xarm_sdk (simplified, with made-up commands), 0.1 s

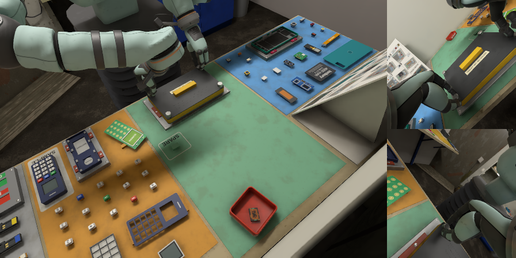R 370 -89 43, 0 0 -100, -98 -19 0, 6, tips 13 25 104, 13 50 105, 6 37 62. L 372 88 43, 0 0 -100, -100 -1 0, 4, tips 13 -28 104, 13 -51 106, 5 -36 62. Base. Camera 863 -231 500, -53 29 -80, 57 81 -9
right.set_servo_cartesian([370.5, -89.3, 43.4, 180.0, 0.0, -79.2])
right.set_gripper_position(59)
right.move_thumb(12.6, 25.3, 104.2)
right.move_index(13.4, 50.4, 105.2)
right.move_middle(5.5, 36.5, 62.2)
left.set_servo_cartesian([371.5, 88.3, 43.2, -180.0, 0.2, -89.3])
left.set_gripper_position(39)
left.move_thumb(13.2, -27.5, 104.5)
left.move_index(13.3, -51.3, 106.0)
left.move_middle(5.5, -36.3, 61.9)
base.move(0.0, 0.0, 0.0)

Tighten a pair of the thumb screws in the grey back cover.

right.set_servo_cartesian([371.2, -89.8, 42.7, 179.9, 0.0, -104.7])
right.set_gripper_position(4)
right.move_thumb(13.6, 39.3, 100.2)
right.move_index(15.4, 38.4, 100.2)
right.move_middle(5.5, 36.5, 59.3)
left.set_servo_cartesian([371.9, 88.0, 43.7, -180.7, -0.1, -114.8])
left.set_gripper_position(0)
left.move_thumb(14.2, -39.5, 100.5)
left.move_index(16.3, -34.3, 100.0)
left.move_middle(5.5, -36.3, 58.9)
base.move(0.1, -0.1, 0.0)
